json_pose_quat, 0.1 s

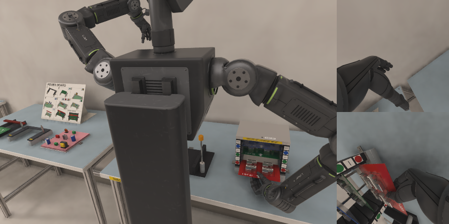R 253 -288 911, 87 47 18, 21 -3 -98, 0, tips 13 34 104, 19 45 106, 4 45 105, -10 42 101, -22 42 92. L 544 299 1438, 0 0 -100, -100 0 0, 81, tips 13 10 103, 18 -89 104, 3 -89 105, -11 -90 102, -24 -88 86. Base. Camera -557 -259 1559, 84 36 -40, 36 -93 -9
{"right": {"position": [0.253, -0.288, 0.911], "rotation": [0.633, -0.570, 0.294, -0.433], "gripper": 0.000, "thumb": [0.013, 0.034, 0.104], "index": [0.019, 0.045, 0.106], "middle": [0.004, 0.045, 0.105], "ring": [-0.010, 0.042, 0.101], "little": [-0.022, 0.042, 0.092]}, "left": {"position": [0.544, 0.299, 1.438], "rotation": [0.000, 0.707, -0.707, -0.001], "gripper": 0.081, "thumb": [0.013, 0.010, 0.103], "index": [0.018, -0.089, 0.104], "middle": [0.003, -0.089, 0.105], "ring": [-0.011, -0.090, 0.102], "little": [-0.024, -0.088, 0.086]}, "base": [0.000, 0.000, 0.000]}

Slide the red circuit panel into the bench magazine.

{"right": {"position": [0.269, -0.288, 0.910], "rotation": [0.625, -0.583, 0.316, -0.413], "thumb": [0.012, 0.044, 0.100], "index": [0.018, 0.038, 0.104], "middle": [0.004, 0.043, 0.104], "little": [-0.023, 0.041, 0.092]}}
